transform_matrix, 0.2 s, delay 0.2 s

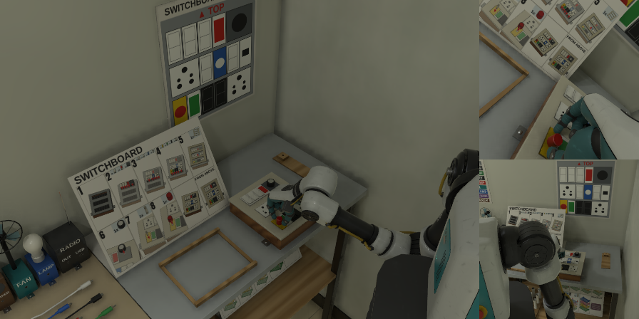R 430 -323 76, 2 0 -100, 89 -45 2, 11, tips 14 29 124, 17 64 125, 6 45 69, -10 41 62, -22 41 56. Base. Camera 238 612 1051, 25 -74 -63, -95 -32 0
matrix: 0.446 0.895 0.022 0.430 0.895 -0.446 -0.005 -0.323 0.006 0.022 -1.000 0.076; gripper: 0.011; thumb: 0.014 0.029 0.124; index: 0.017 0.064 0.125; middle: 0.006 0.045 0.069; ring: -0.010 0.041 0.062; little: -0.022 0.041 0.056
base: 0.000 0.000 0.000

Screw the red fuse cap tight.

matrix: 0.446 0.895 0.022 0.430 0.895 -0.446 -0.005 -0.323 0.005 0.021 -1.000 0.076; gripper: 0.000; thumb: 0.005 0.040 0.123; index: 0.026 0.053 0.123
